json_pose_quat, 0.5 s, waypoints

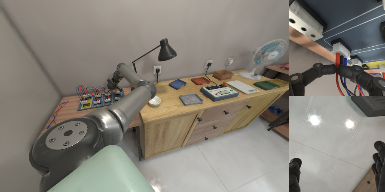R 322 -413 -6, 0 0 -100, 0 100 0, 126, tips 0 -75 145, 23 74 147, 0 74 147, -23 74 147. L 385 791 54, -24 59 -78, -92 -39 -1, 0, tips 0 10 128, 23 -90 139, 0 -8 130, -23 -95 135. Base. Head 45 38. Camera 113 58 552, 56 56 -62, 71 -71 0
{"right": {"position": [0.322, -0.413, -0.006], "rotation": [0.001, 0.000, -1.000, -0.001], "gripper": 0.126, "thumb": [0.000, -0.075, 0.145], "index": [0.023, 0.074, 0.147], "middle": [0.000, 0.074, 0.147], "ring": [-0.023, 0.074, 0.147]}, "left": {"position": [0.385, 0.791, 0.054], "rotation": [0.190, -0.785, 0.521, 0.276], "gripper": 0.000, "thumb": [0.000, 0.010, 0.128], "index": [0.023, -0.090, 0.139], "middle": [0.000, -0.008, 0.130], "ring": [-0.023, -0.095, 0.135]}, "base": [0.000, 0.000, 0.000], "head": [0.786, 0.664]}

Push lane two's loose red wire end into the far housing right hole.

{"right": {"position": [0.323, -0.411, -0.006], "rotation": [0.001, 0.000, -1.000, 0.000]}, "left": {"position": [0.396, 0.773, 0.059], "rotation": [0.187, -0.786, 0.522, 0.274], "gripper": 0.019, "thumb": [0.000, 0.019, 0.129], "index": [0.023, -0.102, 0.130], "middle": [0.000, -0.017, 0.130], "ring": [-0.023, -0.100, 0.131]}, "base": [0.000, 0.000, 0.001]}
